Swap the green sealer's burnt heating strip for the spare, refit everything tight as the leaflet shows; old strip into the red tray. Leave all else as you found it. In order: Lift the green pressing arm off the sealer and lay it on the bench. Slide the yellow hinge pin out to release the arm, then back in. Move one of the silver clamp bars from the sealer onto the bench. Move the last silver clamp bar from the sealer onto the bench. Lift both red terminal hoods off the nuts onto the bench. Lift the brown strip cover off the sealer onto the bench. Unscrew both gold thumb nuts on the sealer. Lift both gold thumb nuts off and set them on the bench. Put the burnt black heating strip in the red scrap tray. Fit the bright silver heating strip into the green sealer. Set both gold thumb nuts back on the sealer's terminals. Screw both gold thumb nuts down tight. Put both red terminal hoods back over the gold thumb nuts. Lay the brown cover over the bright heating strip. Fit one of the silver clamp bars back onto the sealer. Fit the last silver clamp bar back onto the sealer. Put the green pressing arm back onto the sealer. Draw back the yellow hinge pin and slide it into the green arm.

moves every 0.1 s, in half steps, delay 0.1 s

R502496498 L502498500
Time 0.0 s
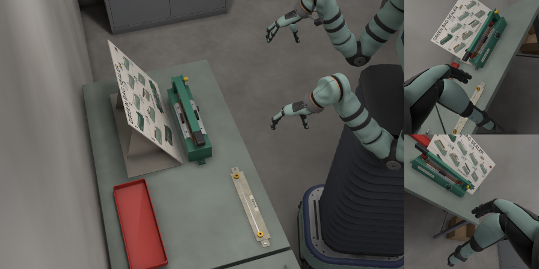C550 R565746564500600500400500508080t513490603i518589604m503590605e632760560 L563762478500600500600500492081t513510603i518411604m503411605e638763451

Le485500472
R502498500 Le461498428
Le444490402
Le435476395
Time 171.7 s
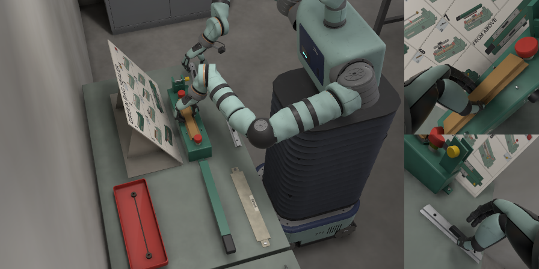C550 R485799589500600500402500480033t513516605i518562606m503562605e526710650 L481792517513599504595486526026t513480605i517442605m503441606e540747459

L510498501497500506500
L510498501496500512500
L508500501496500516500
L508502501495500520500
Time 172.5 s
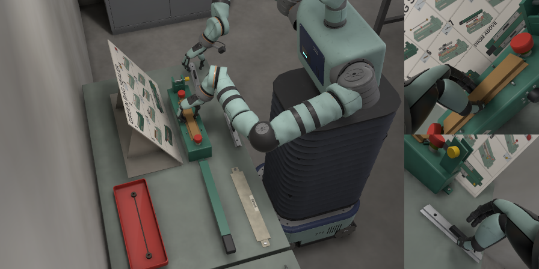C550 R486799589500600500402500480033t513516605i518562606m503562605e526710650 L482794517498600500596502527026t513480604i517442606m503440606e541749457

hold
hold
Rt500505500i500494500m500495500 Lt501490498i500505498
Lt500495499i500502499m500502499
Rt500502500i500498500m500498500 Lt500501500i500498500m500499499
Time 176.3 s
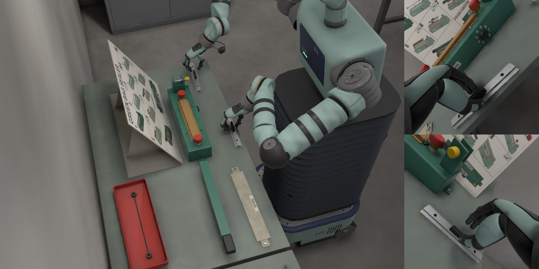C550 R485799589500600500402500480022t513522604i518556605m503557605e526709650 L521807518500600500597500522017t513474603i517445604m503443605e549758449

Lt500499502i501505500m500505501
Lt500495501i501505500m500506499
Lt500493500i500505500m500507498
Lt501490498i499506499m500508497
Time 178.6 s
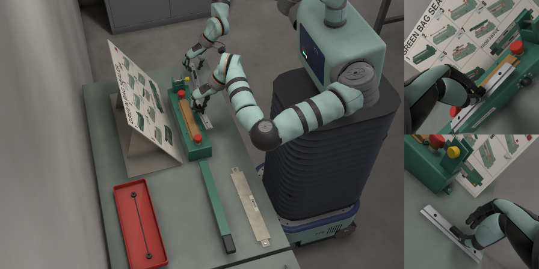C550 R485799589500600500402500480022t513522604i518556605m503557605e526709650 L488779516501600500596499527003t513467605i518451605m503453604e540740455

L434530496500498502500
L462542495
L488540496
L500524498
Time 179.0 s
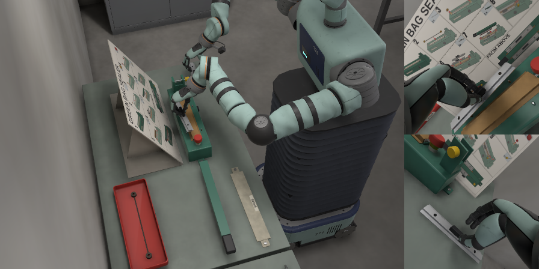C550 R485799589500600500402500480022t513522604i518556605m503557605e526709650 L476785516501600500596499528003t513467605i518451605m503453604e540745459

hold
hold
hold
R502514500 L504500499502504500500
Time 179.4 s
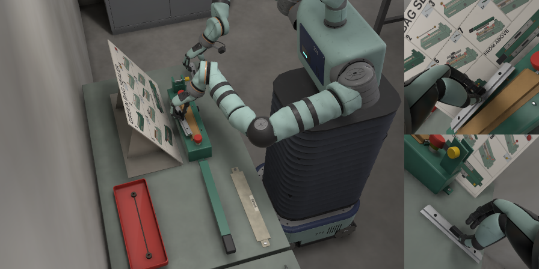C550 R486799589500600500402500480022t513522604i518556605m503557605e526709650 L476787516500600500596500528003t513467605i518451605m503453604e540746459

R502528500 L504502499504508499500
R502530498 L504504499504512499500
R502526498 L504504499504512499500
R502514498 L504506499504506499500
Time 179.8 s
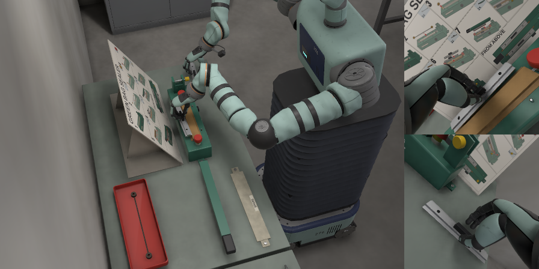C550 R485805589500600500402500480022t513522604i518556605m503557605e524712649 L476789516501600502597499522003t513467605i518451605m503453604e541747457

L504510499
L504508499
hold
hold
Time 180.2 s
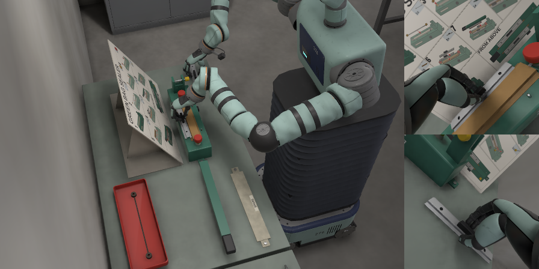C550 R485807589500600500402500480022t513522604i518556605m503557605e523714648 L476791516502600504598497520003t513467605i518451605m503453604e542748457

hold
L502502498t502480492i499511496m501503499
L502506500t505463477i498523488m501510495
L502510498t509453461i498531480m501515492
L502516498
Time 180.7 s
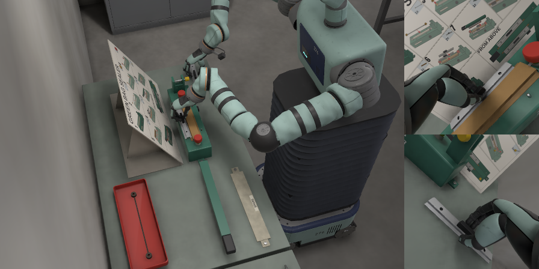C550 R486807589500600500402500480022t513522604i518556605m503557605e523714648 L476791516502600504598498520002t513466605i518451605m503452604e542749457

L502520498t508455462
L502524500i498531480
hold
hold
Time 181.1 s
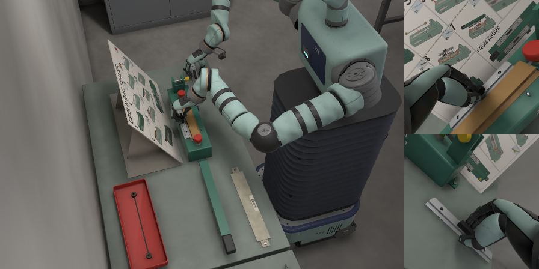C550 R486807589500600500402500480022t513522604i518556605m503557605e523714648 L476792516501600504598499520001t514465604i518451605m505452604e542749457

Rt501505500i500495500m500495500 L500522500
Rt500508501i501494500m500493499
Rt500508500i500494499m500493498
Rt501509499i500493498m500492497
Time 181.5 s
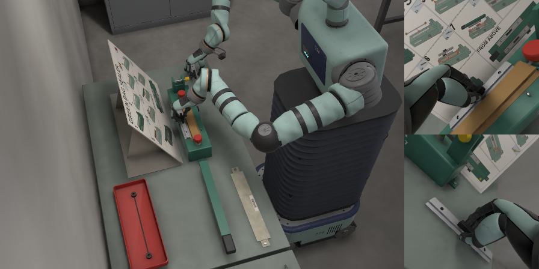C550 R486807589500600500402500480010t513528605i518551605m503551604e523714648 L476792516501600504598499520001t514465604i518452605m505452604e542749457

Rt502510498i499493498m500493497
Rt501509498i500494499m500493498
Rt501512497i500494499m501493498
Rt501514496i500493498m501493497
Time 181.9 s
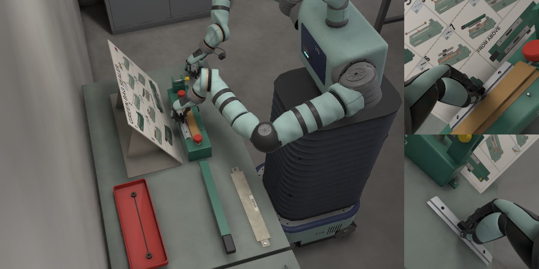C550 R486807589500600500402500480004t514531605i518548605m503547603e523714648 L476792516501600504598499520001t514465604i518452605m505452603e542749457

Rt501516495i499492497m501492496
Rt500517494i499491496m500491495
Rt499518493
Rt499519492
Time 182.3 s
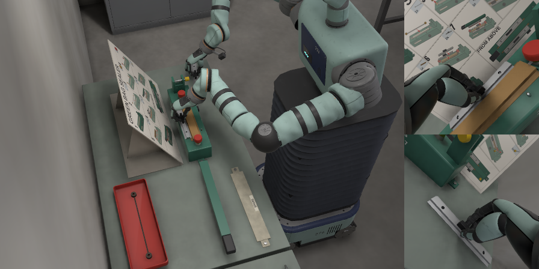C550 R486807589500600500402500480002t514532605i518547605m504546603e523714648 L476792516501600504598499520001t514465604i518452605m505452603e542750457

hold
hold
R498500502
R496500501
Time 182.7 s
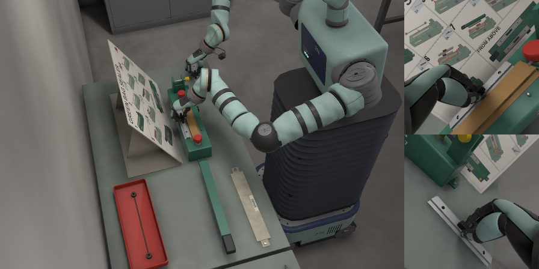C550 R486807589500600500402500480002t513532605i519547605m503546604e523714648 L476792516501600504598499520001t514465604i518452605m505452603e542750457

hold
hold
R498474500 L502508500500500498500t505460472i498526485m499513494
R498446500 L502498498500500500500t501483493i499511496m499505498
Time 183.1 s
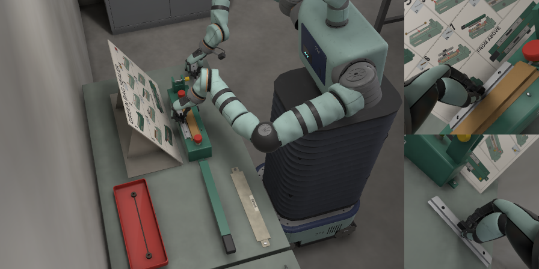C550 R485805589500600500402500480002t513532605i519547605m503546604e524713649 L476792516501600504598498520001t514465604i518452605m505452604e542749457

R500422498 L504498499t500501500i500499500m500500499
R504404488e532454514 L504494499t500501500m501499500
R507406463e509456491 L504476499t500501500i500498500m501498500
R506420436502498500500 L507456495t500501499i500498500m500498500
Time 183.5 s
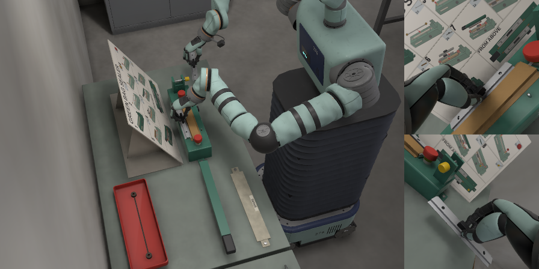C550 R485789587500600499402500480002t513532605i519547605m503546604e529706652 L476791516501600504598499520006t514469605i518450605m505451604e542749456

R507446414 L511450475500498500500t500505499i500495500m500495500
R507466400500496500500 L518456452t499513500i500489500m499488501
R508476394 L527478431t499517500i500485500m499483501
R510478392500496500500e446474404 L531498415498498500500t499515500i500487500m499486501
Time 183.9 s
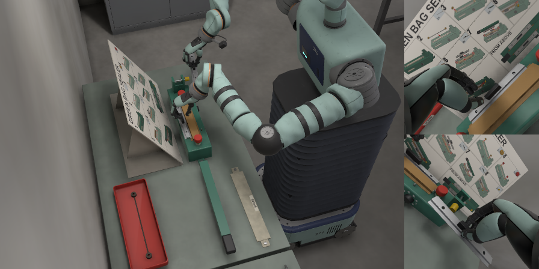C550 R486778568500600500403500478002t513532605i519548605m503546604e521699641 L479782508500600504598499521021t514476604i518442605m505443604e543745451

R510478392500496500500 L534504410i500493500m499493500
R508478394498496500500 L536504408i500498500m499499500
R507478396498496500500 L536506408498498500500
R507478396498496500500 L536506406
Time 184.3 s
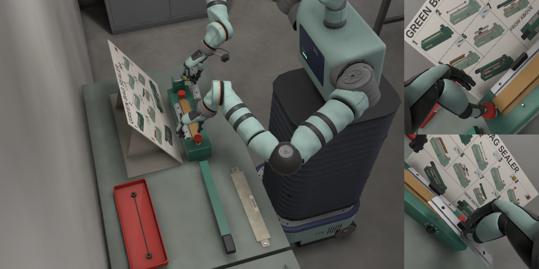C550 R487774544500600500403500475002t513532605i519547605m503546604e511694619 L486783488500600503598500522042t513487604i518433605m504433605e554745435

R509488398500496502500 L536506408498498500500e566488442
R508506404500496502500 L534506408
R505542432498496500500 L534506408498498500500
R503572464 L534508408
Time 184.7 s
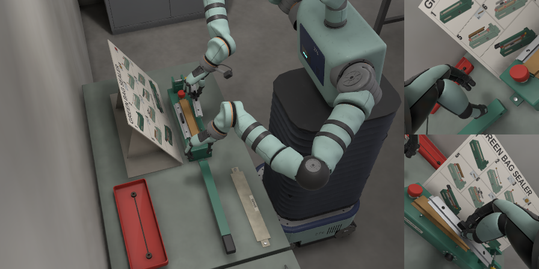C550 R489776521501600501404501472002t513532605i519548605m503546603e507696594 L494785464499600502597500523042t513488604i518433605m504433605e573742419

R502566488e486544468 L534506412498498498500
R500548502 L534504412
R501524504 L534504412498498500500
L533506414
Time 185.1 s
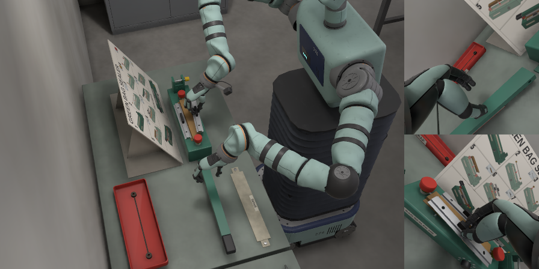C550 R488787519501600500404501472002t513532605i519547605m503546604e505702589 L501787447500600501597500524042t513488604i518433605m504433605e585739412

L527516429498498500500
R501498504 L521526448
L512532471
L505532493
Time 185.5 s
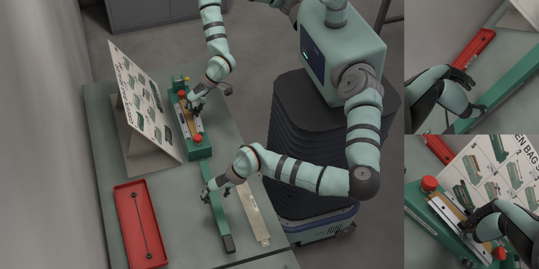C550 R489788519500600500404500472002t513532605i519547605m503546603e504703589 L506792432500600501597500525042t513488604i518433605m504433605e596736409

L502520502
hold
L502496502
hold
hold
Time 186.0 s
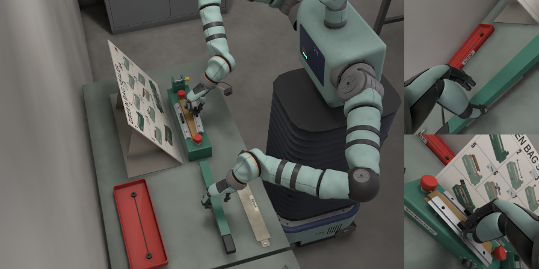C550 R489788519500600500404500472002t513532605i519547605m503546603e504703589 L506796431500600500597500525042t513488604i518433605m504433605e597738409

hold
L499496504
R503496504 L499496506
hold
hold
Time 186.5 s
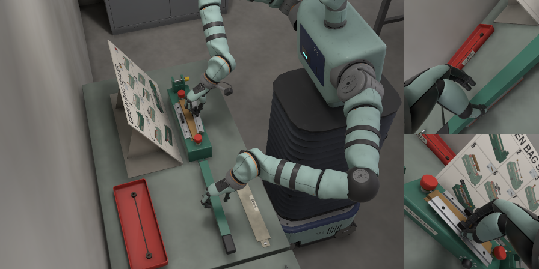C550 R489788520500600500404500472002t513532605i519547605m503546603e504703589 L506796432500600500597500525042t513488604i518433605m504433605e597738409

R502498502
hold
R502498502500496498500 L502506502
R500500502501492494500 L502520502498500502500
R500502502501490492500 L502528502
R500504500499488490500 L502530500
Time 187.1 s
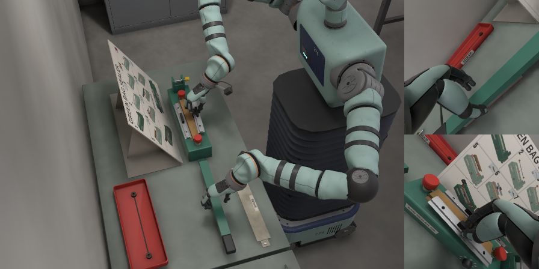C550 R489788520503600501405503468002t513532605i519547605m503546604e504704591 L506799432500600500597500525042t513488604i518433605m504433605e596741410

R500506500499490492500 L502520500
R502510502 L502506502
R504510502
hold
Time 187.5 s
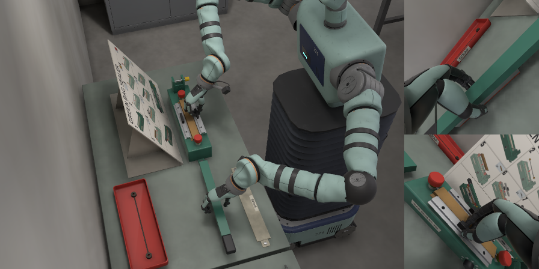C550 R489791519508600501407508463002t513532605i519547605m503546603e503706592 L506803432500600500597501525042t513488604i518433605m504433605e596743410

R502498502
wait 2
R502502502t501520492i498490496m500497499
R502508502t505537478i498479489m501491496
R502512502t508547462i498470481m501485492
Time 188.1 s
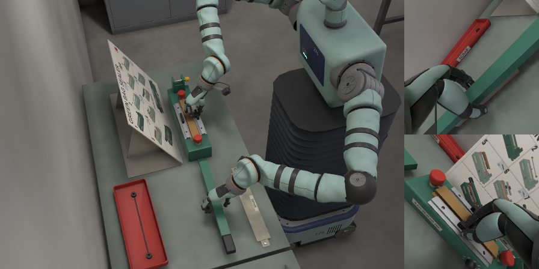C550 R489792519508600501407507463002t513532605i518547605m503547604e503707592 L506803432499600500597501525042t513488604i518433605m504433605e596743410

R500516502i499470480 L500498502
R500520502i499470480
R500524502
R500524502
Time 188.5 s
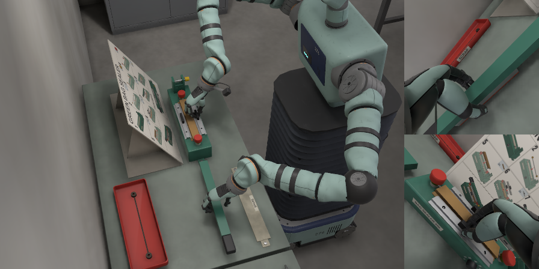C550 R489792519507600500407506463001t514533604i517547604m504546603e503708591 L506803432499600499597501525042t513488604i518433605m504433605e596743410

hold
hold
R502522502t506543469i499474485m500488494e493532505
Rt505540473i499477487m500490495e486570526
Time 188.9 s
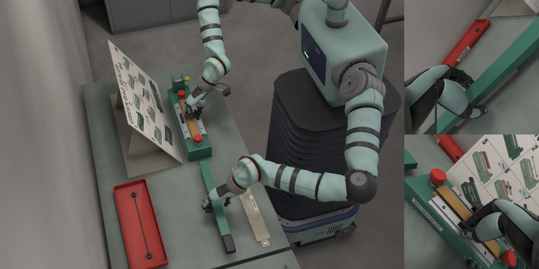C550 R489792519507600500407506463001t514533605i517546604m504546603e502709592 L506803432499600499597501525042t513488604i518433605m504433605e596743410

Rt505537477i499479489m500491496e485598536
Rt504535479i499481490e491608535
Rt504534481i499482491m500492497e500612530
Rt503533482m499493497e507616523
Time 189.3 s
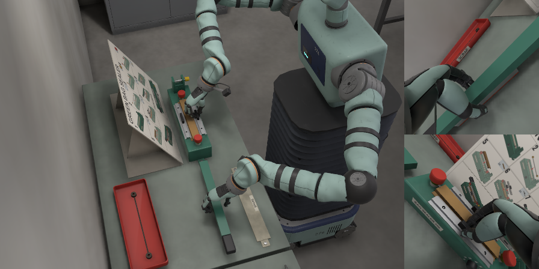C550 R489792519507600500407506463001t514532605i517546604m505546603e501723599 L506803432499600499597501525042t513488604i518433605m504433605e596743410

Rt503532482i499483492e516618516
Rt503532483i499484492e523618509
R502516502t501519493i499491497m501496499e524596503 Lt500494500i500505500m500504500
R501504504500500500500t501502500i501499500m501500500e514548502
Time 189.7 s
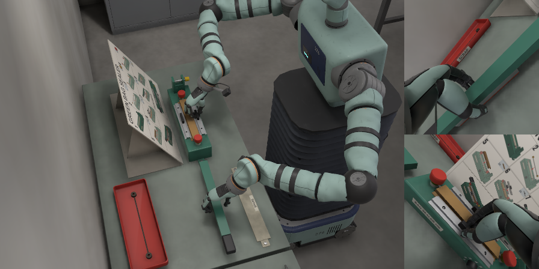C550 R489792519507600500407507463001t513532605i516546604m503546603e504750603 L506803432499600499597501525042t513488604i518433605m504434605e596743410

R503496504500500502500t501499500i502501500m500501500 Li500505500m500504500
Rt501499500i501501500m500501500 Lt500496500i500505500m500504500
R503488504t501499499i501502500m500502500 Lt500497500i500504500m500504500
R503466504500498500500t500498499i501502500m501503500 Lt500497500i500505500m500504500
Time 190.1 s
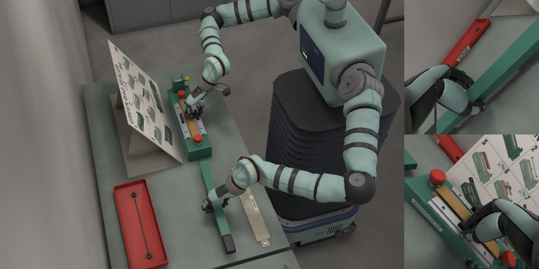C550 R489792519506600500407506463006t514529605i517549604m503547603e504750603 L506803432500600500597501525030t513481604i518440605m504439605e596743410

R503456510500490502500t500490499i501509500m500509500 Lt500497500i500505500m500504500
R499462522501478506500t499492499i500510500m500509501 Lt500496500i500499500m500504500
R497470538503462510500t499495500i500507501m500506502 Lt500497499i500502499m500501500
R495478552504448515500i499501500 Lt501486496i499510497m500503498
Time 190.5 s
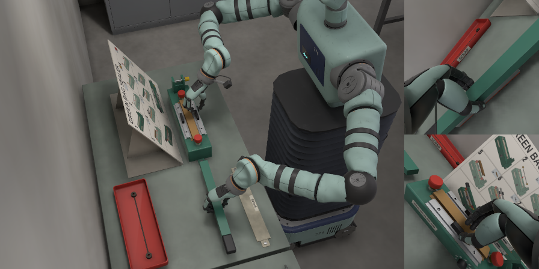C550 R489784522503600502413503451022t514522604i518557605m504556604e504746610 L506803432499600500597501525026t513480605i518441605m504442605e596743410

R494480560506440517500i500498501m500500501 Lt502476492i499518495m500508497
R496480564506436517500 Lt502473490i499519494m500509497
R496482564506436517500 L502490502t503473490i500519494m500510497
R494482564506436517500 L502474502t503472489
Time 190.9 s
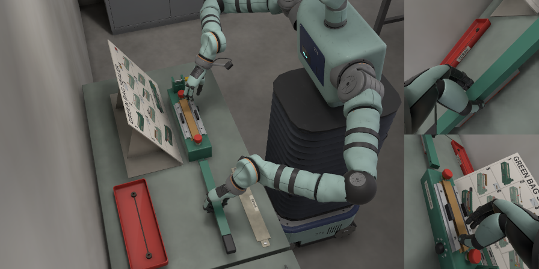C550 R487780534491599504438497421022t513522604i518557606m504557605e508745625 L506803432499600500597501525022t513478604i517443605m504443605e596743410

R494482564506434517500 L500462502
R494482566506434517500 L502458502
R494482566506436517500 L502466500
R494482562506438517500 L502482500
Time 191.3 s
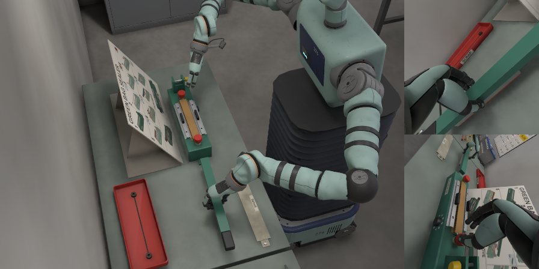C550 R485776549475597499490496401022t513522604i518556606m504557605e519737645 L506796432499600499597501525022t513478604i519444605m503443605e597739409

R495484552504446515500
R497488538503460510500
R499492524503474506500
R500496512
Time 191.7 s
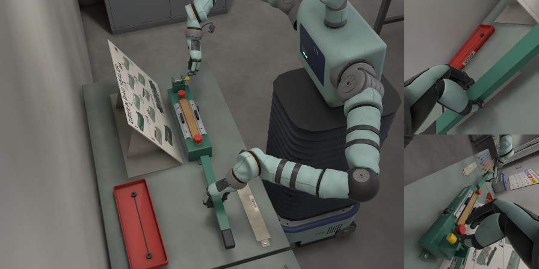C550 R483773559467594490526499403022t513522604i518556606m504557605e523735650 L506796432500600499597501525022t513478604i519444605m503443605e597739409

hold
hold
hold
hold
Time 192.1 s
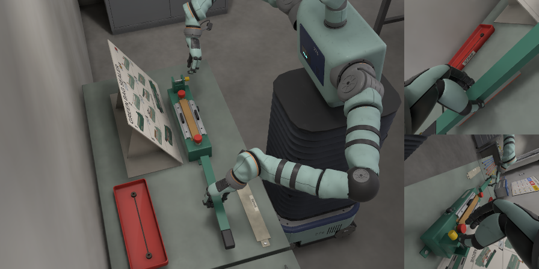C550 R483773560467594490528500404022t513522604i518556606m504557605e523735650 L506796432500600499597501525022t513478604i519444605m503443605e597739409

hold
hold
hold
Lt505473489i498517494
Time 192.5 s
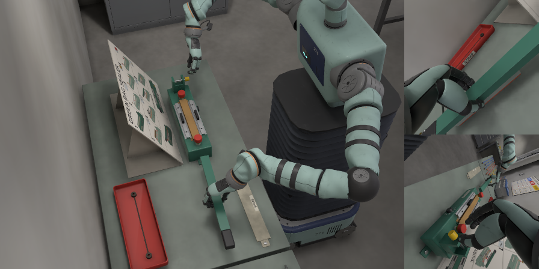C550 R483773560467594490528500404022t513522604i518556606m504557605e523735650 L506796432500600499597501525022t513478604i519444605m503443605e597739409

hold
hold
Lt503473489
Lt500473489
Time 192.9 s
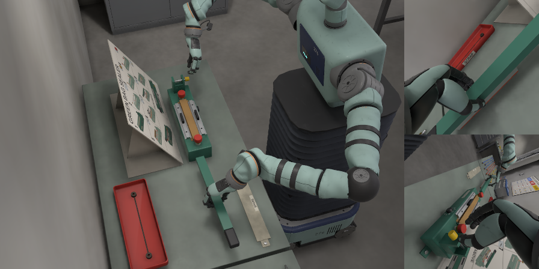C550 R483773560467594490528500404022t513522604i518556606m504557605e523735650 L506796432500600499597501525022t516478604i517443605m503443605e597739409

Lt498473489i500514496
hold
hold
hold
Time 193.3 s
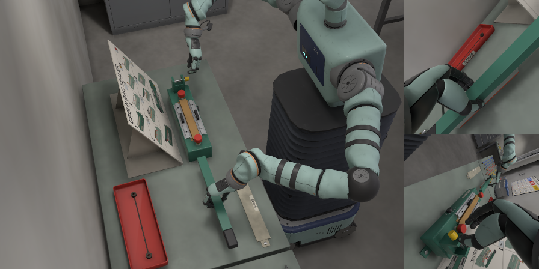C550 R483773560467594490528500404022t513522604i518556606m504557605e523735650 L506796432500600499597501525022t512477604i518443606m503442605e597739409

Rt499499500i499502500
Rt499493501i498510501m500493495
Rt499481501i497522501m500484481
Rt500473500i496528499m501482468
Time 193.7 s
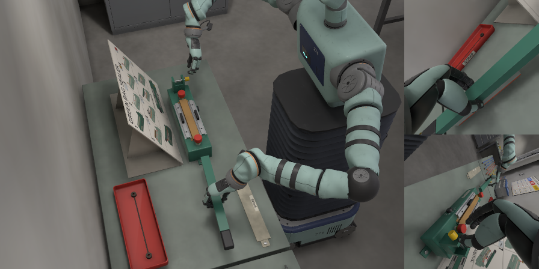C550 R483773560467594490528500404026t512518605i517562606m504553603e523735650 L506796432500600499597501525022t511477604i518443606m503442605e597739409

Rt500474498i496523497m502489467
Rm502495476
Rm500498490
Rm500499495
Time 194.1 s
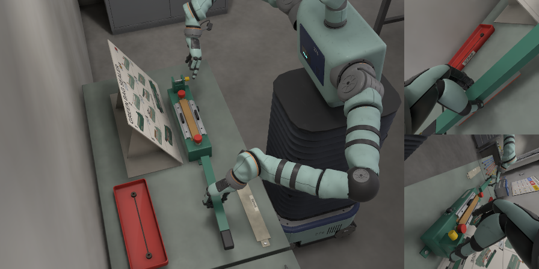C550 R483773560467594490528500404059t512491604i513588604m505537566e523735650 L506796432500600499597501525022t511477604i518443606m503442605e597739409

hold
R502498500t500509501i500495501 L504482502
R498500500t500515501i500489501 L504460502
R494502499t500515501i500488501 L498440514
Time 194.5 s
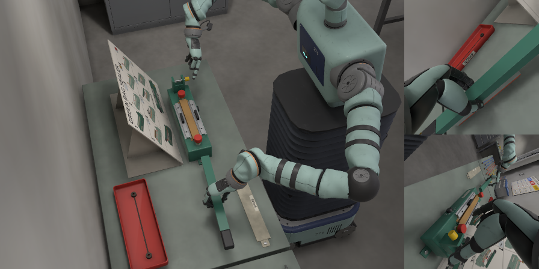C550 R483774559467594490528500404054t512494604i513586605m505536563e523735649 L506794432500600499597501525022t511477604i518443606m503442605e597737409

R494502501t500512500i500487500 L491430535500500498500
R494502501t500512500i500487500 L484436560502498496500
R494502499t500512500i500487500 L479454584503498494500
R494502499t500505500i500495500 L476468594501498494500
